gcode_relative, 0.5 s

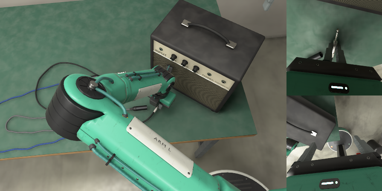R 577 29 435, 0 0 -100, 0 -100 0, 110. L 504 366 17, -1 0 -100, -63 -78 0, 11. Camera 145 432 880, 43 -1 -90, -9 -100 -3

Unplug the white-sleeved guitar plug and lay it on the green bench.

T1 G91 G1 X0.0 Y-0.1 Z0.0
T2 G91 G1 X0.3 Y-1.0 Z-1.8 A0.0 B0.0 C0.0 S46.3
